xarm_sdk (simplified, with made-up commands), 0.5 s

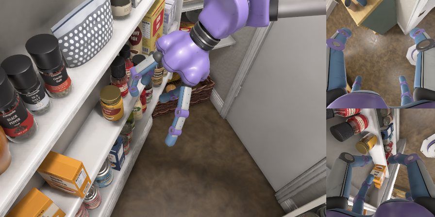R 595 -446 1109, 39 37 -84, -74 68 -4, 163, tips 0 -45 179, 43 0 179, 0 138 162, -43 0 179. L 351 371 1310, 41 15 -90, 33 -94 -1, 195, tips 0 110 179, 110 0 179, 0 -110 179, -110 0 179. Camera 396 -112 1590, 25 -53 -81, -85 -52 7
right.set_servo_cartesian([595.5, -445.9, 1108.6, -177.4, 32.6, -131.2])
right.set_gripper_position(710)
right.move_thumb(0.0, -44.7, 179.1)
right.move_index(42.6, 0.0, 178.9)
right.move_middle(0.0, 138.2, 161.5)
right.move_ring(-42.7, 0.0, 178.9)
left.set_servo_cartesian([351.0, 371.2, 1309.7, -179.6, -25.8, 18.9])
left.set_gripper_position(850)
left.move_thumb(0.0, 109.8, 178.8)
left.move_index(109.9, 0.0, 178.8)
left.move_middle(0.0, -109.9, 178.8)
left.move_ring(-109.9, 0.0, 178.8)

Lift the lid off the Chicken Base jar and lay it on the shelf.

right.set_servo_cartesian([640.0, -415.4, 1068.8, -151.9, 44.9, -108.6])
right.move_thumb(0.0, -44.8, 179.0)
right.move_index(42.7, 0.0, 178.8)
right.move_middle(0.0, 138.6, 161.2)
right.move_ring(-42.7, 0.0, 178.8)
left.set_servo_cartesian([351.2, 371.4, 1309.6, -179.5, -25.8, 18.9])
